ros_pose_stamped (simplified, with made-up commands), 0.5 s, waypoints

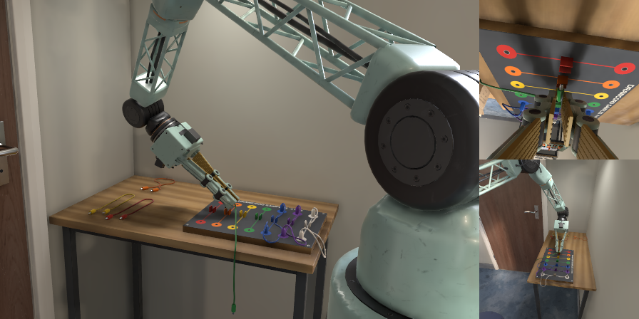R 501 -571 865, -75 -2 -66, 2 -100 0, 9. Base. Camera 85 531 1284, 32 -91 -25, -94 -34 3
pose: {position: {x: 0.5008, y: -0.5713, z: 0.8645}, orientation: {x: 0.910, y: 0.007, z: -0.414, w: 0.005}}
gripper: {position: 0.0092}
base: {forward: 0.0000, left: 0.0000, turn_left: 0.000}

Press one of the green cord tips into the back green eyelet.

pose: {position: {x: 0.4871, y: -0.5726, z: 0.8732}, orientation: {x: 0.878, y: 0.004, z: -0.479, w: 0.001}}
gripper: {position: 0.0003}
